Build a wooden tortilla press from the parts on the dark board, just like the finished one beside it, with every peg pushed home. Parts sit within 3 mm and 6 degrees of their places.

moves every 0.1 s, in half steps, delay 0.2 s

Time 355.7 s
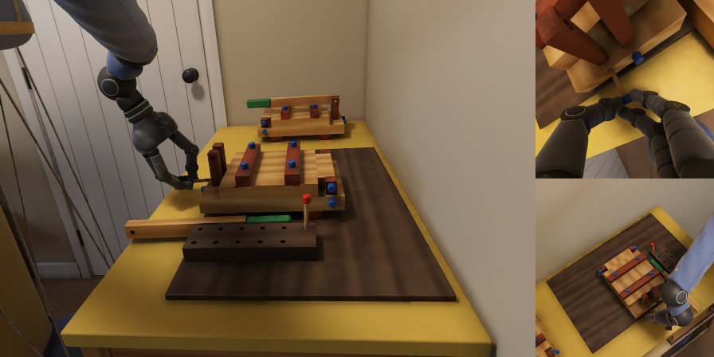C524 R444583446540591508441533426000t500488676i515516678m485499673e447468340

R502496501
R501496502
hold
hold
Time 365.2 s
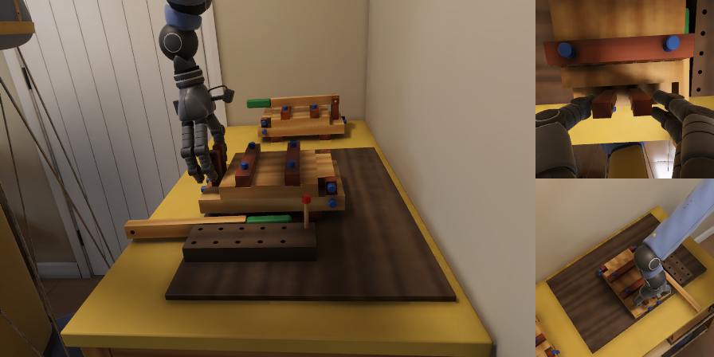C524 R463571436514599497479500402089t500443677i515555678m485555678e456443341

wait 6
R501502502500502500500
R505508503502502501500
R507510502502502501500
R507508502502504499500
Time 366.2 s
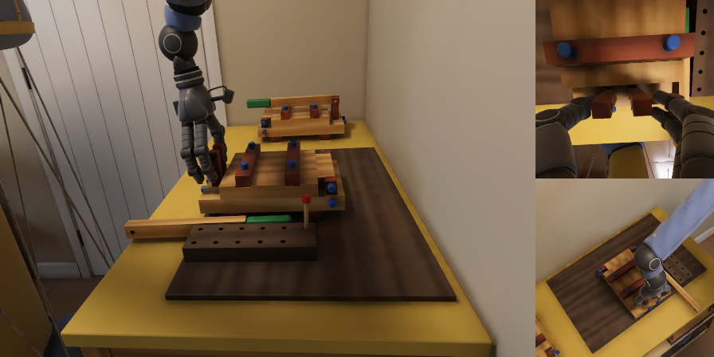C524 R463572436513599498478500402089t500443677i515555678m485555678e456443341

R507506502e499498496
R505502503e499498496
R503498503e498498494
R502498501
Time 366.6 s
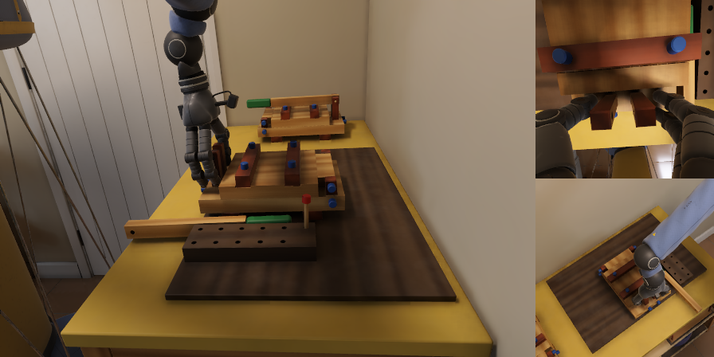C524 R465574437513599498477501403089t500443677i515555678m485555678e456443341

R503498503
R503498503t500500499
R505498503t500499499
hold
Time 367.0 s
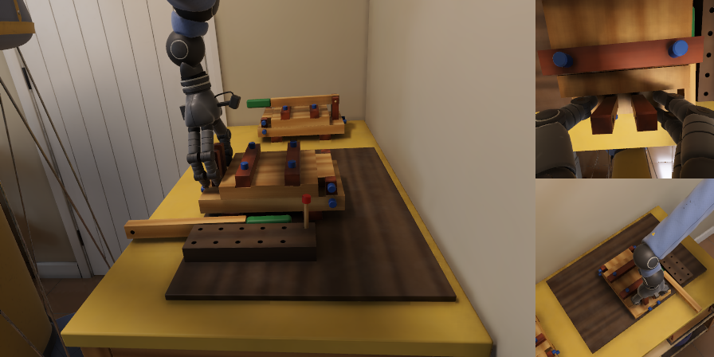C524 R466574437513599498477501403088t500444677i515555678m485555678e456443341

hold
R501496502
hold
hold
Rt500498501
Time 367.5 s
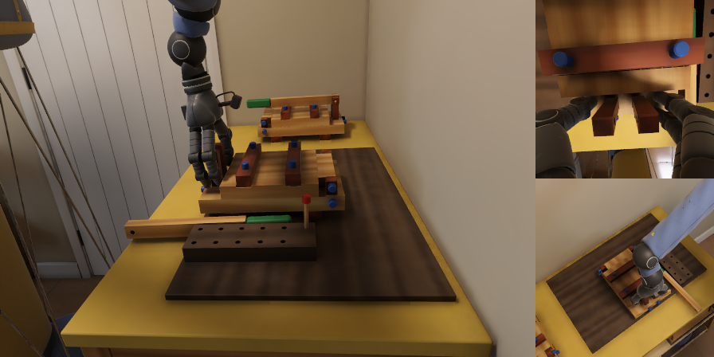C524 R466574437513599498477501403089t500443677i515555678m485555678e456443341

hold
hold
hold
R503498503
R505498503500500500500
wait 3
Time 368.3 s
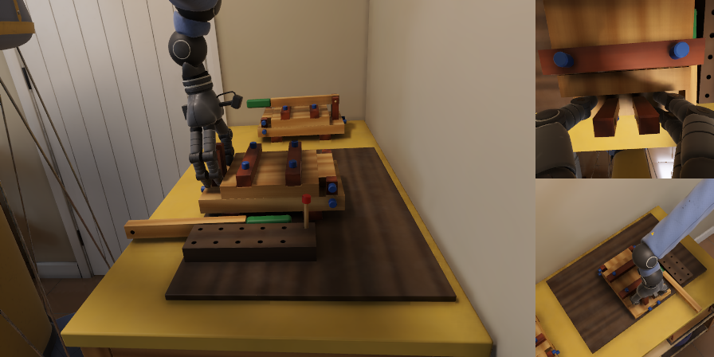C524 R467574437513599499478502403090t500443677i515555678m485555678e456443341

Rt500498499
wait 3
Rt500499500
hold
hold
R496494501
R490490501498502499500
R485476500
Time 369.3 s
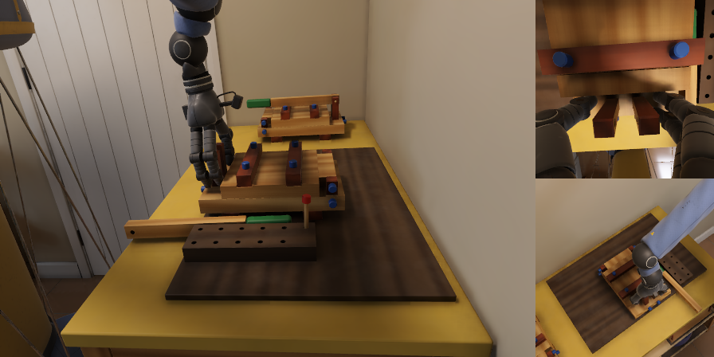C524 R467574437513599498477501403090t500443676i515555678m485555678e456443341

R482458501498502501500t500500501
R484434500t500501500
R488422501t500501500e502454491
R490430503e508440498
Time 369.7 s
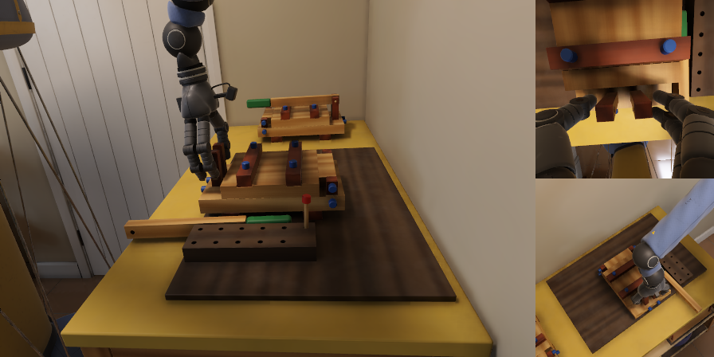C524 R464566437513599497476500403091t500442677i515555678m485555678e457439341

R493450504e512436507
R497474503
R499490502
hold
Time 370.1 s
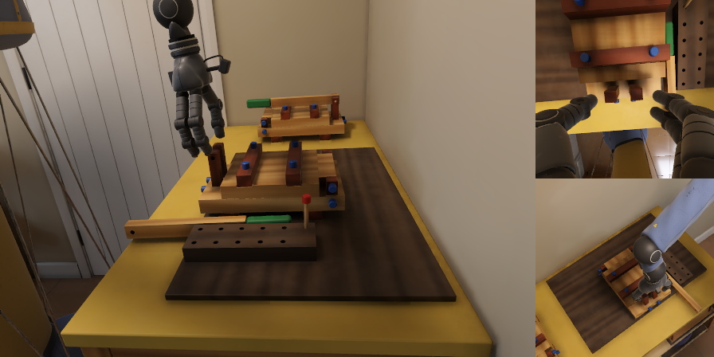C524 R463555437513599497476500403090t500443676i515555678m485555678e459427342

hold
R494492493499498502500t500504500i500496500m500495500
R490486484499498504500t500512500i500488500m500488500
R485480467502496506500t500512500i500488500m500488500
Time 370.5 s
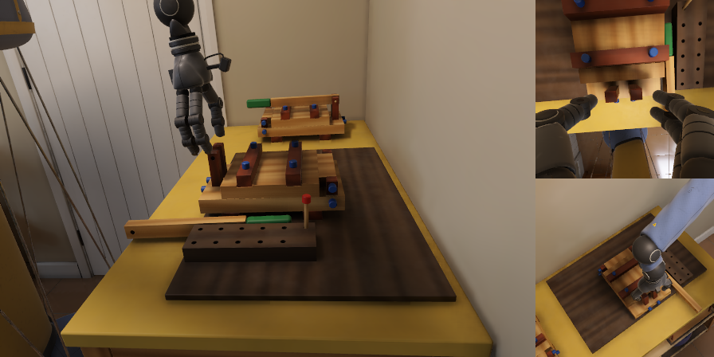C524 R463555436512599497477500403088t500444676i515555678m485555678e459427341

R479480452502494508500t500512500i500488500m500488500
R474486439503494510500t500512500i500488500m500488500
R472492433501494510500t500512500i500488500m500488500
R469496429501492512500t500503500i500497500m500498500e443492424
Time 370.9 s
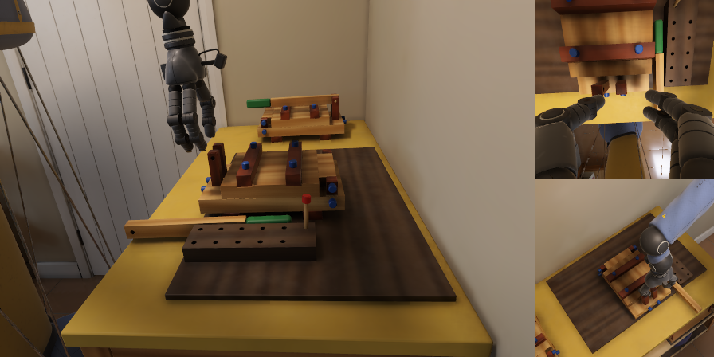C524 R459552426507600499480500402058t500459677i515540678m485539678e451425329

R470498433501492512500t500510497i500492498m500492498e444490428
R473506437501494512500t500503500i500498500m500498500e446496433
R476520446501494510500t500510498i500491499m500492499
R484538461501492510500t500499501i500499501m500500501
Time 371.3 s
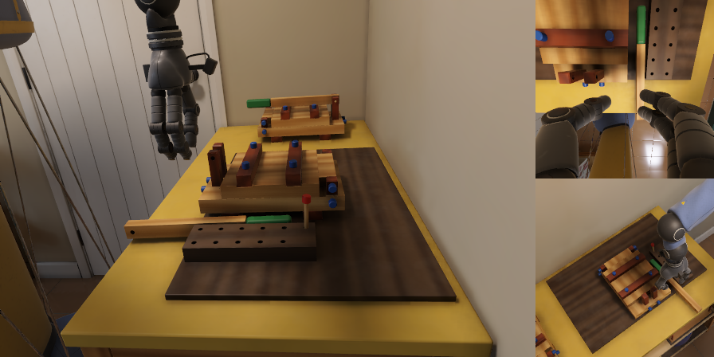C524 R453552412498600500485500401039t500469675i515531677m485531677e440424315

R488558476501492512500t500504499i500496499m500496499
R494570485501494512500t500496502i500502501m500502501
R495574489501494510500e504534509
R494570491501494510500t500496501
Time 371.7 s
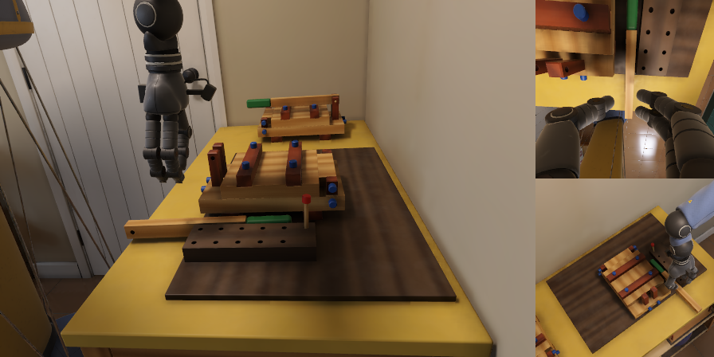C524 R450564405490599501491500400034t500472676i515528677m485528677e437429312

R494562491500494508500
R494546493502494506500i500501500
R495528497501496504500
R496512501
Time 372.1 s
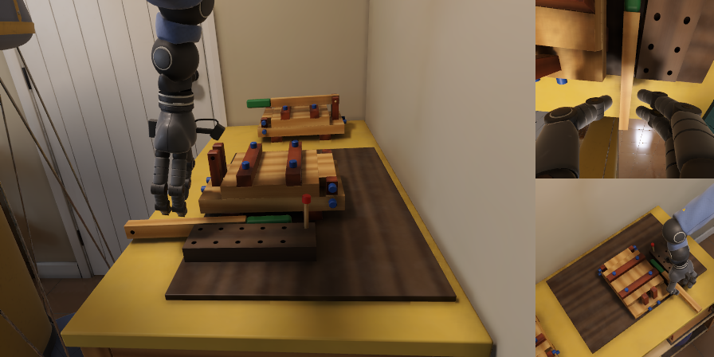C524 R449578403482598500496500400040t500468677i515530678m485530678e439436315

R499502502
hold
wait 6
R496506501
R497518503500502500500
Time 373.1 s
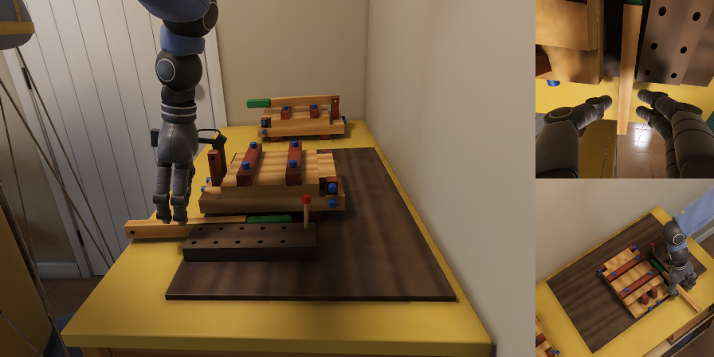C524 R449580403482598500496500400040t500468677i515531678m485530678e439437316

R497528503500504500500
R497532503
R497526503499502498500
R497516503
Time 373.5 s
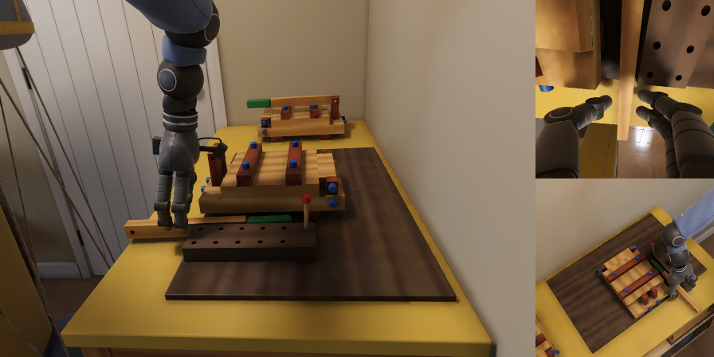C524 R449585403482598501494500400040t500468677i515531678m485530678e440440317

R496506501
hold
hold
hold
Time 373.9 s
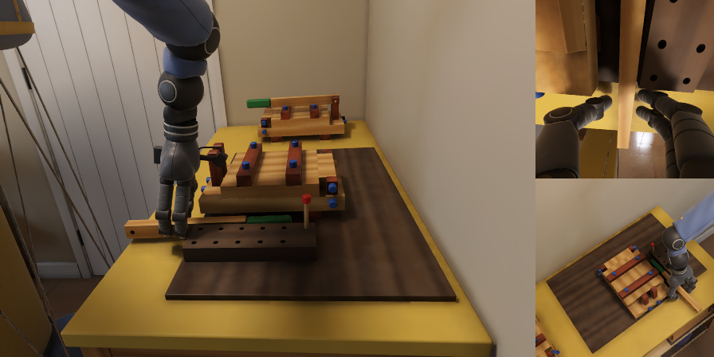C524 R449588403483598501494500400040t500468677i515531678m485530678e440442317

hold
R499498502t500505500i500494500m500495500
R499500502
Rt500505500i500494500m500495500e502496501
Rt500505500i500494500m500495500
Rt500505500i500494500m500495500
